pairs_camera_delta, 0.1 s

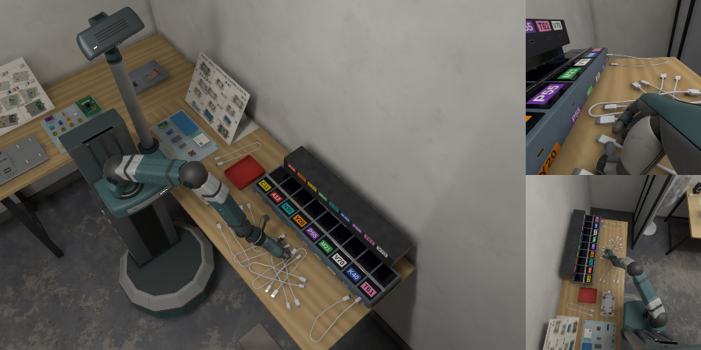R 104 314 1854, 59 9 80, 47 77 -43, 8, tips 18 31 106, 18 64 108, 7 44 75. Base. Camera 1703, -3 -57 -82

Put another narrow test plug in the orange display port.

position x=+2 y=+3 z=+1 rotation rx=-4.2 ry=+0.5 rz=-3.0 grip=+1 thumb thumb_x=+0 thumb_y=+0 thumb_z=+0 index index_x=+0 index_y=+1 index_z=+0 middle middle_x=+0 middle_y=+0 middle_z=+0 | base forward=+0 left=+0 turn_left=+0.0
